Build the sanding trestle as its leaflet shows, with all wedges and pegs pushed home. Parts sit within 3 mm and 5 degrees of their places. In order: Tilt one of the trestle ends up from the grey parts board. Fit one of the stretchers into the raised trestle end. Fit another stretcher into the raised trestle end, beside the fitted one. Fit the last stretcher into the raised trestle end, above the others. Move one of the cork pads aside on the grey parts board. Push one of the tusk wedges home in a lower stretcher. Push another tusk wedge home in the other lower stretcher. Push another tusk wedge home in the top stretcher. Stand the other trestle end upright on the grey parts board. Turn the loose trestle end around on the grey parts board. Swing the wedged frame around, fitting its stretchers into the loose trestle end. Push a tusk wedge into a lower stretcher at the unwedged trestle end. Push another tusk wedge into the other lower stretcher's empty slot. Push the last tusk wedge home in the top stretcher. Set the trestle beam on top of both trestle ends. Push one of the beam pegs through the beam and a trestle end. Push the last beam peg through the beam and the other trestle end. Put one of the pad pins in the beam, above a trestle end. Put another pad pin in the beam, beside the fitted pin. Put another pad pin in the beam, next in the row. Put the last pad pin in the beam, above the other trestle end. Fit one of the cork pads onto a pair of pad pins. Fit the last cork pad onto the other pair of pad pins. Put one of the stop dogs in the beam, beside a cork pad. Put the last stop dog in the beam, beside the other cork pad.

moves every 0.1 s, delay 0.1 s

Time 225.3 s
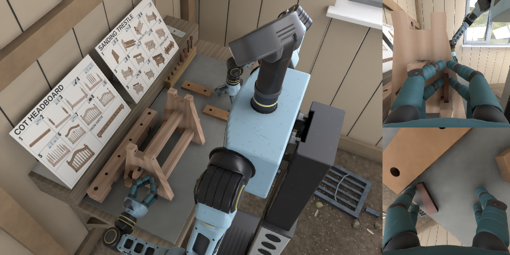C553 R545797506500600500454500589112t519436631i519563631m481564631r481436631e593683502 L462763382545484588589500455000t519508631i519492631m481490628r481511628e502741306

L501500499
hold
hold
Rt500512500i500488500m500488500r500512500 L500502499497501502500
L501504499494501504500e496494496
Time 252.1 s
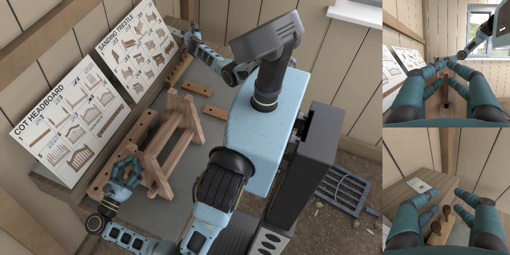C553 R498766595492537592600500508028t519478631i519522631m481522631r481477631e543727482 L450736386542471586590500456000t519508631i519492631m481489628r481510628e496740309

hold
R502499498
hold
L501499499501500500500
hold
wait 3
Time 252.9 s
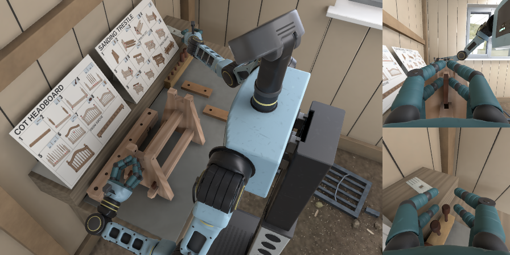C553 R499766595492537592600500508028t519478631i519522631m481522631r481477631e543727481 L450736386542471586590500456000t519508631i519492631m481489628r481510628e496740309

hold
Rt500514501i500492502m500489500r500511500
Rt500514500m500483494r500517494 L501500500
Ri500491501m500483494r500517494
Ri500491499m500483493r500517493
Rm500483493r500517493
hold
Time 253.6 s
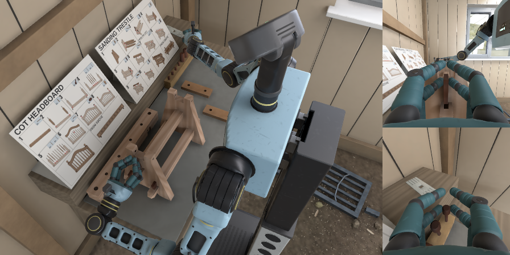C553 R499766595492537592600500508003t519492631i519511632m481514630r481486629e543727481 L450736386542471586590500456000t519508631i519492631m481489628r481510628e496740309

Rm500484492r500516492
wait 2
L501502499
L501505499
L501507499
L501507499
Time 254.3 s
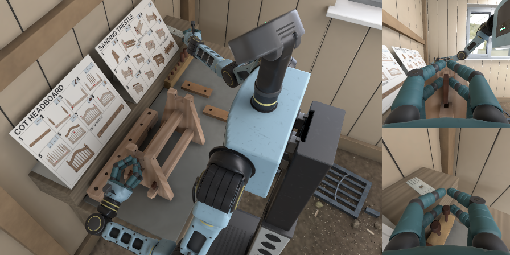C553 R499766595492537592600500508001t519492631i519509631m481514629r481486629e543727481 L450737386542471586590500456000t519508631i519492631m481489628r481510628e496740309

L501505499
hold
hold
hold
L501497499
